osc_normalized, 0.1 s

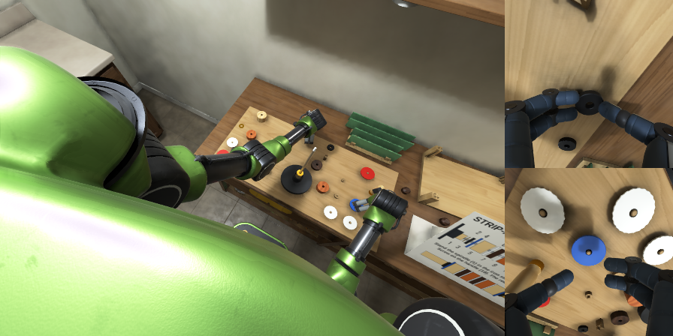R 484 -290 75, 10 12 -99, -77 64 0, 36, tips 0 -27 130, 12 26 131, -12 26 131. L 708 43 30, 4 -13 -99, 94 34 0, 23, tips 0 20 129, 12 -20 130, -12 -20 130. Base. Camera 86 28 872, 35 20 -92, 50 -87 0

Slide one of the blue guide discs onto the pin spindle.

[0.000, 0.000, 0.000, 0.000, 0.000, 0.000, 0.44, 0.000, 0.000, 0.000, 0.000, 0.000, 0.000, 0.000, 0.000, 0.000, -0.064, 0.075, 0.082, 0.001, 0.000, 0.014, 0.87, 0.000, 0.000, 0.000, 0.000, 0.004, 0.006, 0.000, 0.000, 0.000, 0.000, 0.000, 0.000]
